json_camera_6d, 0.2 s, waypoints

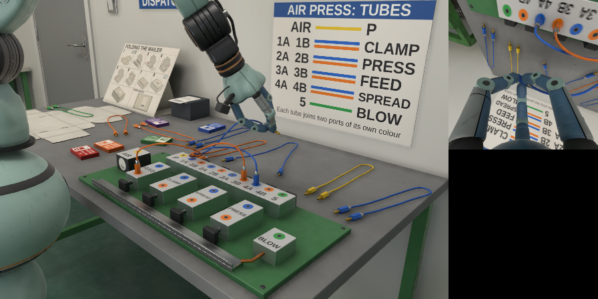R 96 -57 873, 52 73 44, -40 -24 88, 9, tips 0 -17 147, 10 0 144, -10 2 144. Base. Camera 406, 0 -94 -34
{"arm": {"position": [0.096, -0.057, 0.873], "rotation": [-0.754, 0.634, -0.172, -0.404, -0.242, 0.882], "gripper": 0.009, "thumb": [0.000, -0.017, 0.147], "index": [0.010, 0.000, 0.144], "middle": [-0.010, 0.002, 0.144]}, "base": [0.000, 0.000, 0.000]}

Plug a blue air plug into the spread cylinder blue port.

{"arm": {"position": [0.066, -0.050, 0.854], "rotation": [-0.837, 0.545, 0.037, -0.288, -0.498, 0.818], "gripper": 0.000, "thumb": [0.000, -0.017, 0.147], "index": [-0.003, -0.001, 0.136], "middle": [0.003, 0.000, 0.137]}, "base": [0.000, 0.000, 0.000]}
